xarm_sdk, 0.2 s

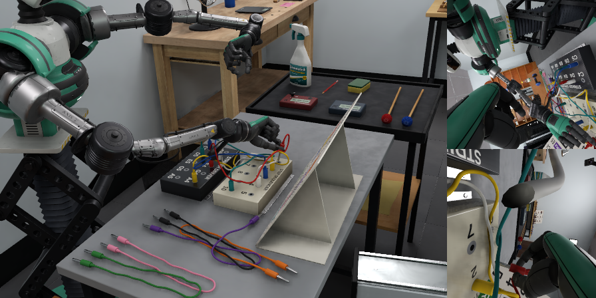R 668 6 899, 83 -5 -55, 12 99 8, 2, tips 14 35 123, 16 58 124, 7 45 63, -10 43 56, -22 42 51. L 562 202 1074, 26 -86 -43, 95 30 -1, 8, tips 15 -30 124, 15 -63 125, 6 -43 74, -10 -40 66, -22 -39 59. Base. Camera 580 -1249 1550, -6 89 -46, 100 3 -7
right.set_servo_cartesian([667.6, 5.8, 899.0, 171.6, 55.9, 166.3])
right.set_gripper_position(16)
right.move_thumb(14.1, 34.8, 123.2)
right.move_index(16.2, 58.4, 124.3)
right.move_middle(6.8, 44.8, 62.9)
right.move_ring(-9.8, 43.2, 56.0)
right.move_little(-22.0, 42.1, 50.8)
left.set_servo_cartesian([562.4, 202.1, 1074.4, -178.4, 64.4, 108.8])
left.set_gripper_position(74)
left.move_thumb(15.3, -29.9, 124.1)
left.move_index(15.2, -63.3, 125.4)
left.move_middle(6.3, -43.3, 74.1)
left.move_ring(-9.9, -40.4, 65.8)
left.move_little(-21.5, -38.8, 59.4)
base.move(0.0, 0.0, 0.0)

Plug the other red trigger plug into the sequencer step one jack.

right.set_servo_cartesian([667.0, 6.5, 892.6, 171.4, 55.9, 166.2])
right.set_gripper_position(0)
right.move_thumb(16.3, 45.9, 119.5)
right.move_index(17.6, 47.9, 120.5)
right.move_middle(6.8, 44.9, 62.9)
right.move_ring(-10.1, 42.6, 55.9)
right.move_little(-21.4, 41.3, 51.3)
left.set_servo_cartesian([562.5, 202.2, 1074.4, -178.4, 64.4, 108.8])
left.set_gripper_position(75)
left.move_thumb(15.1, -29.4, 124.5)
left.move_index(15.2, -63.1, 125.9)
left.move_middle(6.2, -43.4, 74.0)
left.move_ring(-9.9, -40.3, 65.2)
left.move_little(-21.0, -39.5, 58.8)
base.move(0.1, 0.0, 0.0)
